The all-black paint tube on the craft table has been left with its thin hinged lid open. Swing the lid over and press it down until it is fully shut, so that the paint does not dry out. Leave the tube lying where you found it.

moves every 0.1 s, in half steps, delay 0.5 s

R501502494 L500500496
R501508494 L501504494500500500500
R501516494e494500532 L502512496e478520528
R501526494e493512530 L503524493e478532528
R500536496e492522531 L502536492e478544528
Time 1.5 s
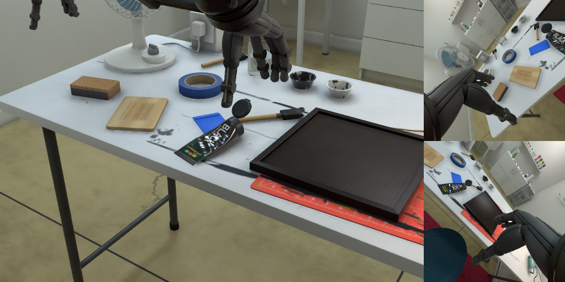C530 R511568397500600500558500582080t513490603i518589604m503590605r489590602e476462332 L422573495500600501443501418081t513510603i518411604m503411605r489410602e387464434

R500544496e493528533 L501544494e479550530
R500554496e498536534 L501552494e480558532
R502556496e500538533 L501554494e481558533
R502548496e495532534 L501544494e479552530
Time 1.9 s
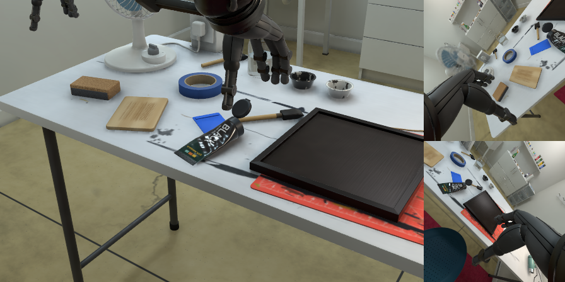C530 R511570397500600500558500582080t513490603i518589604m503590605r489590602e476463332 L422575495500600501443501417081t513510603i518411604m503411605r489410602e387464434

R500546496e494530532 L502542496e478550528
R498542494e492528531 L501540494e479550527
R500544496e492528531 L501542494e479550527
R501546497e494530532 L501542494e478550528
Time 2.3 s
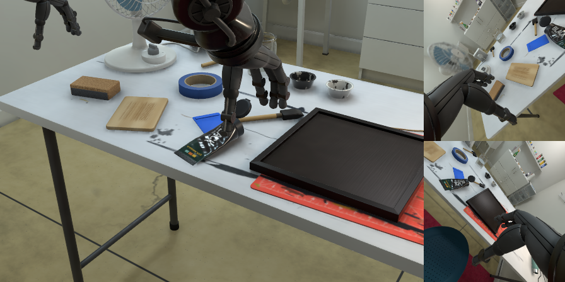C530 R511580397500600500558500582080t513490603i518589604m503590605r489590602e477472332 L422585495500600501443501418081t513510603i518411604m503411605r489410602e387473434

R501544494e494530532 L501542494e478550528
R501544494e493528530 L501542494e479550527
R500546496e493530530 L501544494e479552527
R501546497e493530530 L502544496e479552527
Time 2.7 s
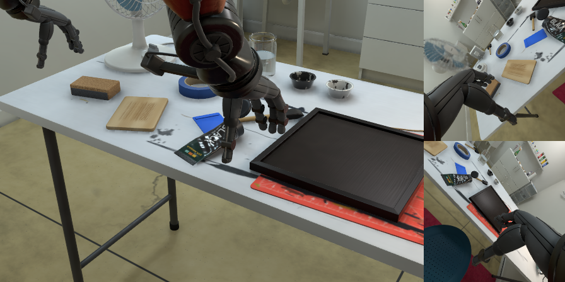C530 R511589397500600500558500582080t513490603i518589604m503590605r489590602e477481332 L422594495500600501443501418081t513510603i518411604m503411605r489410602e387483434

R501544497e493528530 L502542496e479550527
R500542496e493526530 L501540494e479548527
R501542494e492526529 L501538494e479548527
R501544494e493528530 L501542494e479550527
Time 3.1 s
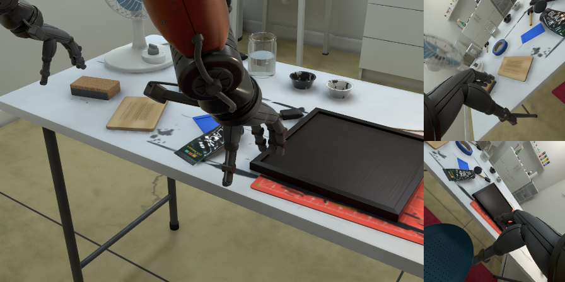C530 R511598397500600500558500582080t513490603i518589604m503590605r489590602e477490332 L422603495500600501443501418081t513510603i518411604m503411605r489410602e387492434

R500544496e493528530 L502542496e481550526
R500542496e492528529 L501540494e481548526
R501538497e491526527 L501536494e477544524
R502530496e487520527 L501528494e476540522
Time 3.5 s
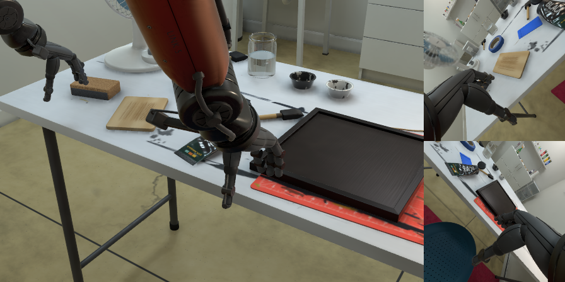C530 R511607397500600500558500582080t513490603i518589604m503590605r489590602e477499332 L422612495500600501444501417081t513510603i518411604m503411605r489410602e387501435

R500520496e488508529 L502518496e477528524
R500510496e492494529
Re495490529
hold
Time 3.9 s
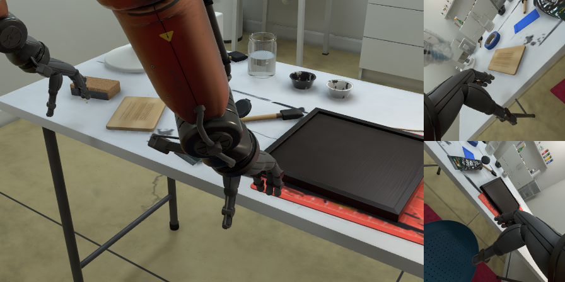C530 R511615397500600500558500582080t513490603i518589604m503590605r489590602e477508332 L422620495500600501443501418081t513510603i518411604m503411605r489410602e387509435

L501504494
hold
Rt501500500i500501500
Rt520513502i501508497m500504499r500501500
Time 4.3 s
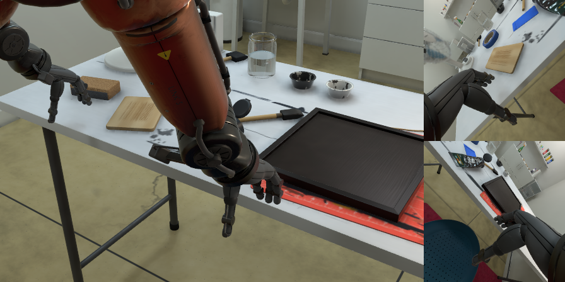C530 R511618397500600500557500582080t513490603i518589604m503590605r489590602e476512332 L422623495500600501444501417081t513510603i518411604m503411605r489410602e386513434

Rt544538495i502516491m500514497r499508497
Rt549562479i504529480m500530489r498517492
Rt526576463i504526479m500529487r497521488
Rt496564464i503517485m500520487r497522485
Rt483539477m500509492r498512491
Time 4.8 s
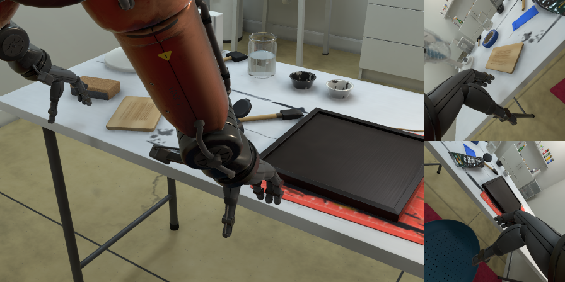C530 R511618397500600500558500582080t513490603i518589604m503590605r489590602e476512332 L422623495500600501443501418081t513510603i518411604m503411605r489410602e386514434

Rt488515491i500501499m501507493r499509492
Rt492506497i499490508m501500500r499503497
Rt498500501i498470513m501481510r500491506
Rt501498502i498456506m500458512r502468512
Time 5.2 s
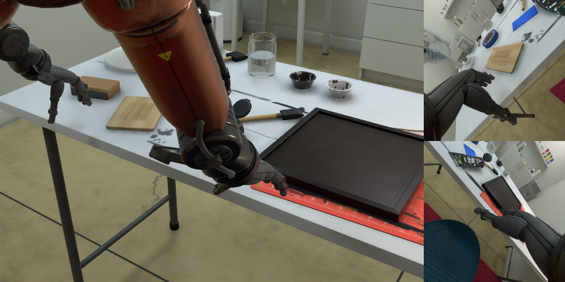C530 R511618397500600500558500582047t568559579i522616587m503620594r487609593e476512332 L422623495500600501443501418081t513510603i518411604m503411605r489410602e386514434

Rt503496503i498461496m500454504r503453506
Rt504497502m500465495r503459497
Rt503498500r501478494
Rt501499500i500497499m500493497
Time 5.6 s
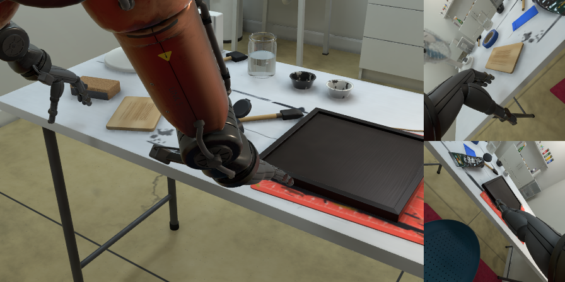C530 R511618397500600500558500582022t551584564i522613589m504626589r485620584e476512332 L422623495500600501443501418081t513510603i518411604m503411605r489410602e386514434

Rr500497498
R500502504502500499500
R499500529505502497500
R498496553507504496500
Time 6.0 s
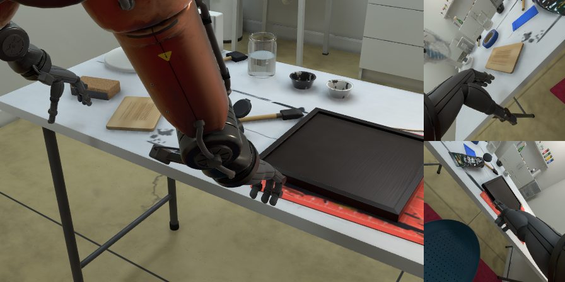C530 R511618397500600500558500582000t554581567i519569589m504575595r489571591e476512332 L422623495500600501443501418081t513510603i518411604m503411605r489410602e386514434

R499494577508504495500
R498492589510504494500
R496492595511504491500
R496494595511506491500
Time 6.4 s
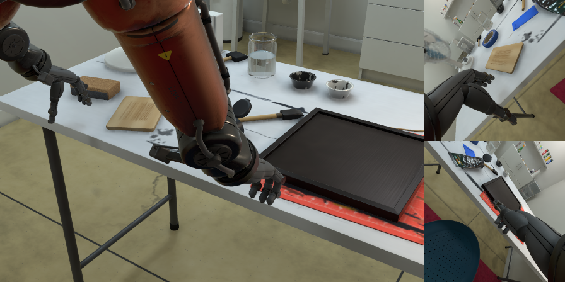C530 R511618399501600500558499582000t554580567i519567588m504571594r489566589e476512333 L422623495500600501443501418081t513510603i518411604m503411605r489410602e386514434

R496494595511506491500
R498496594512506490500
R498496594512506490500
R498498594512506492500
